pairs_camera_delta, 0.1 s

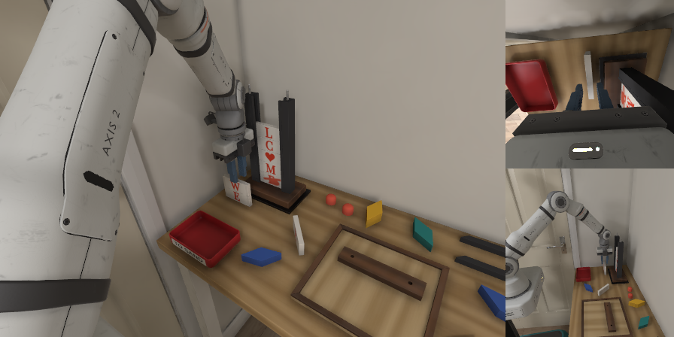R -40 18 776, 8 84 54, 62 -47 63, 26. Base. Camera 526, -8 -84 -54

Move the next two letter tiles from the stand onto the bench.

position x=+13 y=-41 z=-38 rotation rx=-0.1 ry=+0.0 rz=+0.1 | base forward=+0 left=+0 turn_left=+0.0
